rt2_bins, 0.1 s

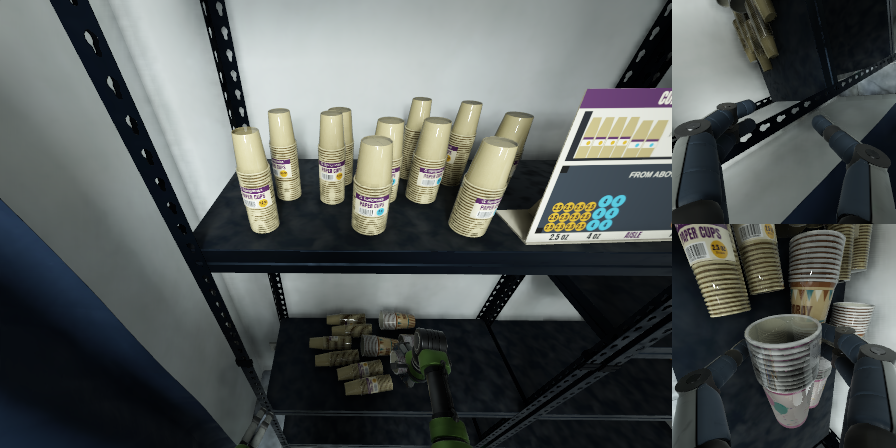R 528 -230 655, 48 18 -86, 86 6 50, 69, tips 0 -43 145, 12 43 147, -12 43 147. L 317 201 755, 79 -18 -59, -48 42 -77, 62, tips 0 40 145, 12 -39 147, -12 -39 147. Base. Head 0 38. Camera 118 0 1597, 79 0 -62, 0 -100 0

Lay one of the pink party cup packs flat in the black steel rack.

0 127 125 129 131 126 125 145 128 128 128 128 128 128 128 128 128 128 128 128 128 128 128 129 128 128 128 128 128 128 128 128 128 128 128 128 128 128
